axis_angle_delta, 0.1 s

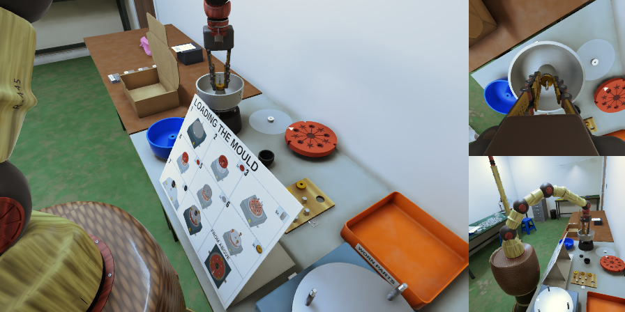R 661 376 185, 0 0 -100, 81 -59 0, 28. Base. Camera 141 -269 613, 49 54 -69, 74 -67 1

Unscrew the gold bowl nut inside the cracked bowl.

position: -0.1 -0.1 0.0; rotation: 0.00 0.00 1.00 29.2; gripper: 0.0
base: 0.0 0.0 0.0
